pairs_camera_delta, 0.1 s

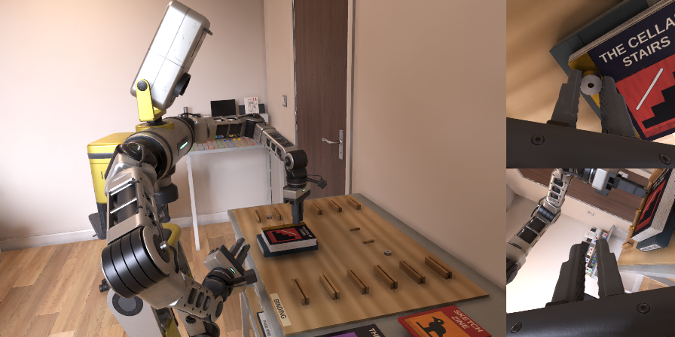R -27 202 966, 36 -45 82, 61 77 15, 13. L 152 172 1255, 6 96 27, -53 26 -81, 20. Base. Camera 604, -5 -96 -27

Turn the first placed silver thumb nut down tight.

R: position x=+0 y=+0 z=+0 | L: position x=+0 y=+0 z=+0 rotation rx=-0.6 ry=-10.1 rz=-2.9 grip=+15 | base forward=+0 left=+0 turn_left=+0.0
